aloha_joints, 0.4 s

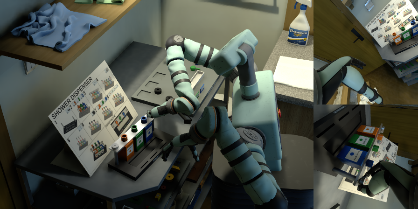R joints 120 37 -93 129 103 -140 117, 471 -67 120, 45 -69 -57, 84 54 0, 9, tips 12 24 104, 14 54 105, 6 37 54. L joints 130 131 -62 128 156 -120 72, 302 384 315, 0 0 -100, -100 0 0, 81, tips 13 10 103, 18 -89 104, 3 -90 105. Torso joints 159. Base. Camera 203 1410 1329, 13 -78 -61, -99 -15 -2
[2.268, 2.294, -1.077, 2.235, 2.724, -2.096, 1.264, 1.00, 0.013, 0.010, 0.103, 0.018, -0.089, 0.104, 0.003, -0.090, 0.105, 2.089, 0.646, -1.623, 2.243, 1.798, -2.440, 2.034, 0.11, 0.012, 0.024, 0.104, 0.014, 0.054, 0.105, 0.006, 0.037, 0.054, 0.159, 0.000, 0.000, 0.000]

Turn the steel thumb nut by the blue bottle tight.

[2.268, 2.295, -1.076, 2.236, 2.725, -2.097, 1.265, 1.00, 0.013, 0.010, 0.103, 0.018, -0.089, 0.104, 0.003, -0.090, 0.105, 2.159, 0.598, -1.677, 2.180, 1.908, -2.438, 2.126, 0.00, 0.017, 0.057, 0.087, 0.019, 0.023, 0.088, 0.006, 0.037, 0.053, 0.159, 0.000, 0.000, 0.000]
